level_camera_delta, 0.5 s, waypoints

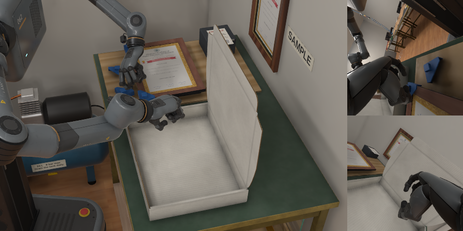R -4 1045 1151, 32 92 22, 75 -38 54, 14, tips 18 25 107, 26 67 109, 6 44 74, -13 41 67. L -127 1160 1456, 37 87 -34, 54 10 84, 15, tips 17 -25 107, 26 -68 109, 6 -44 75, -13 -40 67. Camera 2077, 0 67 75, 100 0 0

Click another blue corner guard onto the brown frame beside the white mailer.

R500500500500500500501t500500500i500499500m500500501r500500500 L477504519487436508501t500500500i499500500m500500500r500500500
